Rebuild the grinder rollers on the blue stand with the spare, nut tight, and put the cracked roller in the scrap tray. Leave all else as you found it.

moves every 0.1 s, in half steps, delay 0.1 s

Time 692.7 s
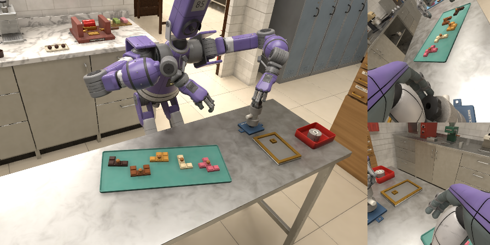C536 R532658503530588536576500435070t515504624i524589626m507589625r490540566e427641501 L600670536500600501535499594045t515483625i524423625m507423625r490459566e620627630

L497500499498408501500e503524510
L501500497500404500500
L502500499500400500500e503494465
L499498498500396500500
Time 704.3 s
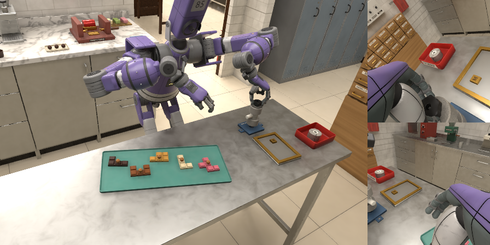C536 R532658502530588536576500435070t515504624i524589626m507589625r490540566e427641501 L600670536500600500400500507028t516475624i523431625m506431625r490460563e614616599

L501500502501612502500t501469489i499515496m500514495e531550608
L501500502501612502500t500472491i499513497m500512496r500500497
L501500502498610501500t500477493i499510497m500510496
L500500500498606501500t499481495i499509498m500508497r500499497
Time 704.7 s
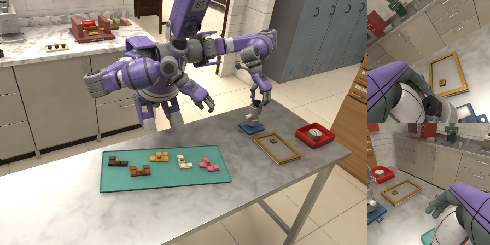C536 R532658502530588536576500435070t515504624i524589626m507589625r490540566e427641501 L600670536500600501446499584029t516475624i523431625m506431625r490459559e620627624

L502500499498604501500t499485496i499507498m500508498r500499497
L502500499498600501500t499486497m500508498
L502500499498598501500t499483495i499508498r500499498
L502500499501596502500t500480495i499510498m500510497e503502482
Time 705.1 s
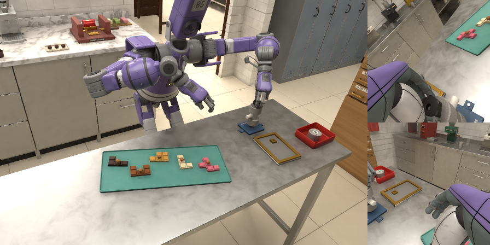C536 R532658502530588536576500435070t515504624i524589626m507589625r490540566e427641501 L600670536501600501509499600030t516476624i523431625m506431625r490458557e620632631

L502500499501600502500t500479494r500499499
L500500500498572501500t500490498i500505499m500505499
L500500500498530501500t500501500i500500499m499500500r500501501
L500500500500480500500t500501500i500499500m500499500r500501501
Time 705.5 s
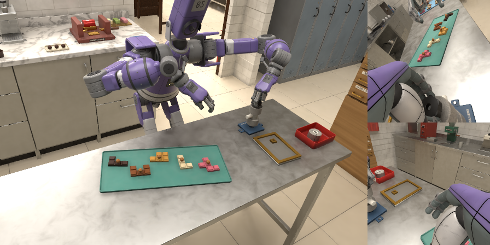C536 R532658502530588536576500435070t515504624i524589626m507589625r490540566e427641501 L600670536500600500563500577030t516476624i524431625m507430626r490457555e621633626

L500500500500434500500t500502500i499498500m500498500
L501500502500408500500t500502500i499497500m500498500
L500500500500404500500t500503500i500497500m500497500e495488525
L499500498500402500500t500506500i500494500m500495500r500501504
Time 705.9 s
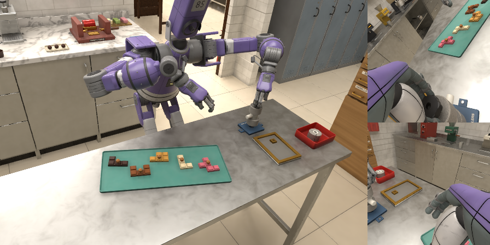C536 R532658503530588536576500435070t515504624i524589626m507589625r490540566e427641501 L600671536501600501510499600036t515479625i523427625m506427626r490458556e620632631

L499498498498400501500r500501505
L499500498498396501500i500498500r500502506
L499498498500390500500r500500506
L499498498500388500500t500495500i501502500m500504500r500500505
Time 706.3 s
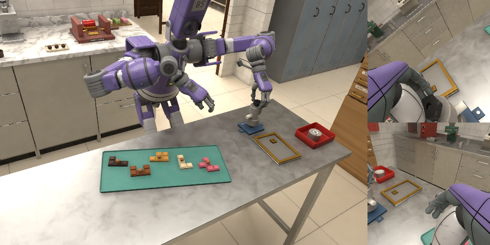C536 R532658503530588536576500435070t515504624i524589626m507589625r490540566e427641501 L600670536500600500437500578045t515483624i523423625m506423626r490460563e620627622

L499500498500390500500t500494500i500507500m500506500
L502500499500398500500i500504500
L500500500502436499500t500495500i500505500m500506500
L500500500502476499500t500501500i500504500
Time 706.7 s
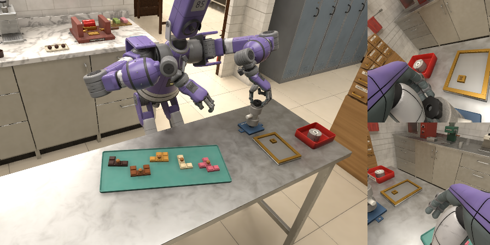C536 R532658502530588536576500435070t515504624i524589626m507589625r490540566e427641501 L600670536500600499403500524035t515479625i523428625m506429626r490460566e618622607

Lt500501500
Lt501484496i499506499m500507497r500500499
L498502501502508499500t503467489i498512496m499514494r500500497
L498502501502538499500t505455480i498519493m499520490e507502534
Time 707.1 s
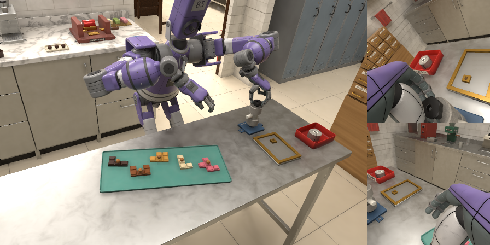C536 R532658502530588536576500435070t515504624i524589626m507589625r490540566e427641501 L600670536500600500402500519031t515477624i523432625m506432625r490460566e617621603

L500500500500572500500t505458481r500500497
L500500500498588501500t505458481i498521493m500521491r500500497
L500500500501592502500
L499500498500590500500m499521491r500500497e507532578
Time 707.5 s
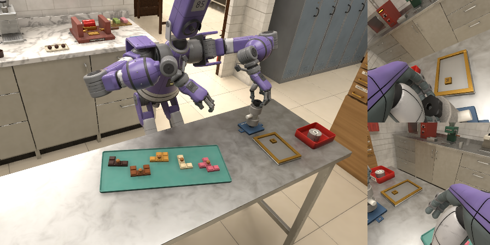C536 R533658503530588536576500435070t515504624i524589626m507589625r490540566e427641501 L600670536500600500431500573028t515475624i524432625m507432625r490460561e620627620

L499500498500590500500
L500500500500580500500r500499497
L498500501500572500500
L498500501500568500500
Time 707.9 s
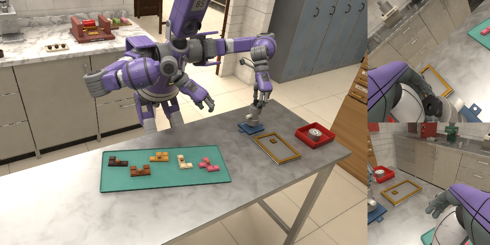C536 R532658502530588536576500435070t515504624i524589626m507589625r490540566e427641501 L600670536500600500485500599028t516475624i523431625m507432625r490459558e620632630

L498500501500568500500r500499498
L498500501500566500500
L496500501500566500500e501500485
L494500502500566500500t498459481i498522492m499519491r500499499
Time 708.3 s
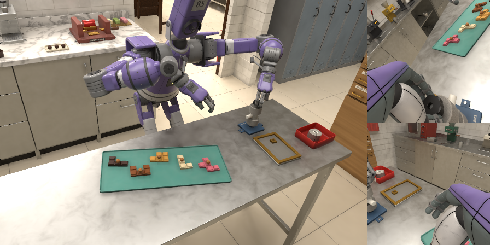C536 R533658502530588536576500435070t515504624i524589626m507589625r490540566e427641501 L601670535500600500528500596027t521475624i523431625m506434625r490458556e621634631

L494500502502564499500
L492500502503542501500t495459481i499523492m500517492
hold
L493498504502506499500t491460481
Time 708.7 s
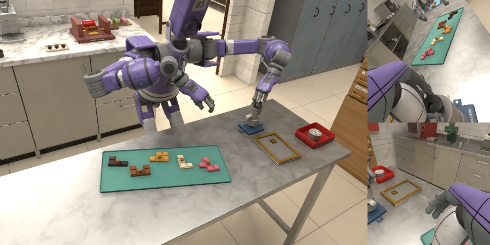C536 R533658502530588536576500435070t515504624i524589626m507589625r490540566e427641501 L601671535500600499559501581025t524474624i524430625m504436624r490457556e621634626

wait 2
Lt496469488i498517495m501512495
L493500504t496489498i499506499m500504499
Lt500501500i500499500m500499500
Lt499501500i500499500
Lt499501500i500498500m501498500
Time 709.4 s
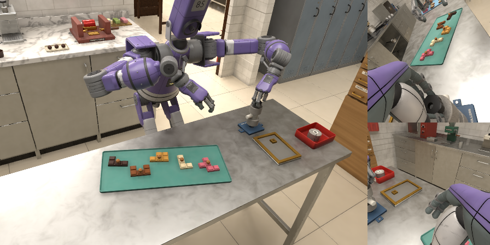C536 R532658502530588536576500435070t515504624i524589626m507589625r490540566e427641501 L600670535500600499560501580030t524476624i525429625m504433625r490457556e621634626

Lt500501500i500498500m500499500
Lt499506500i500494500m500495500r500501502
Lt495509500i500493500m501490500r500501505
Lt493507500i499495500m502489499r500502507
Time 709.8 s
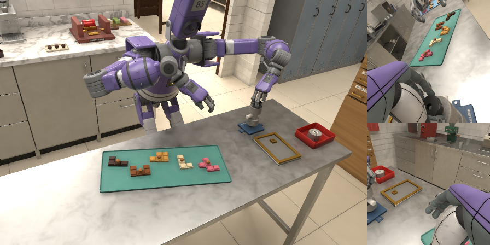C536 R532658502530588536576500435070t515504624i524589626m507589625r490540566e427641501 L600670536500600500560500580040t523481624i525424625m504428625r490458558e621634626

Lt494503500i499499500m502494500r500502506
L500498500t496502500i499499500m501497500r500501505
L500484500t498507500i500494500m501494500
L500464500500498500500t498511500i500489500m500489500r500500502
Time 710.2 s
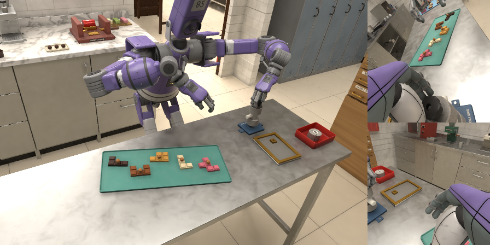C536 R532658502530588536576500435070t515504624i524589626m507589625r490540566e427641501 L600669536500600500560500580050t516486624i524421625m506420625r490460564e621634625

L501438502500486500500t499510500i500490500e496476501
L502422506500476500500r500500501e494468508
L507416527500470500500
L512418549500466500500
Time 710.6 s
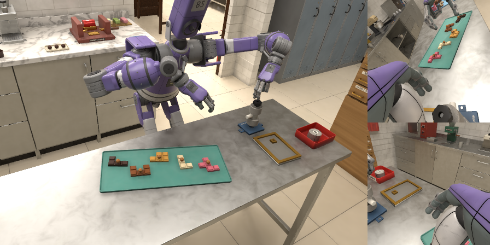C536 R532658502530588536576500435070t515504624i524589626m507589625r490540566e427641501 L601653538500600500547500588070t515495624i524411625m506411625r490460566e620629628

L516432562500468500500
L517448564500474500500
L514466550500482500500
L508478531502488499500e498508513
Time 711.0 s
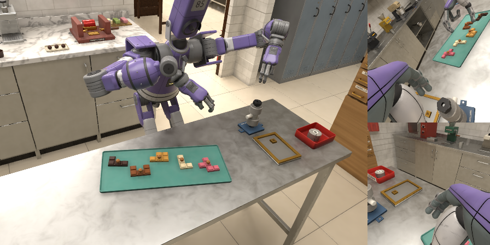C536 R532658503530588536576500435070t515504624i524589626m507589625r490540566e427641501 L604642551500600499529501596070t515496624i524411625m506411625r490460566e619629638

L504490513e501510504
hold
hold
hold
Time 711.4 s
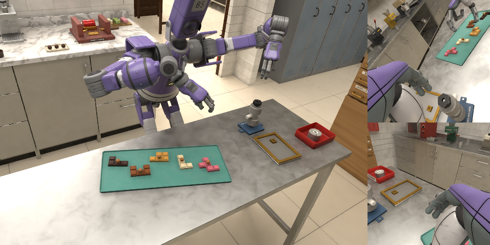C536 R532658502530588536576500435070t515504624i524589626m507589625r490540566e427641501 L605640553500600500527500596070t515496624i524411625m506411625r490460566e619630638

hold
hold
hold
hold
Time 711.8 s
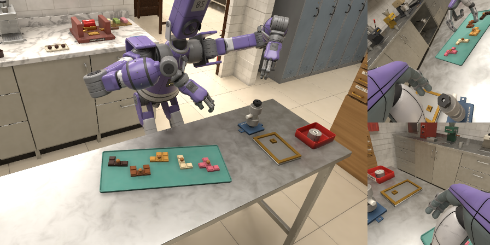C536 R532658502530588536576500435070t515504624i524589626m507589625r490540566e427641501 L605640553500600500527500596070t515496624i524411625m506411625r490460566e619630638

hold
hold
hold
hold
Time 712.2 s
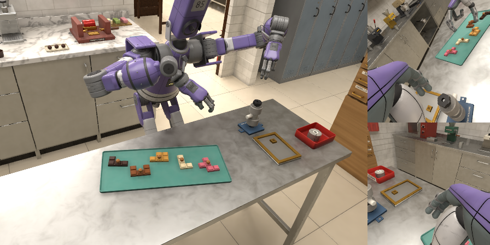C536 R532658502530588536576500435070t515504624i524589626m507589625r490540566e427641501 L605640553500600500527500596070t515496624i524411625m506411625r490460566e619630638

done
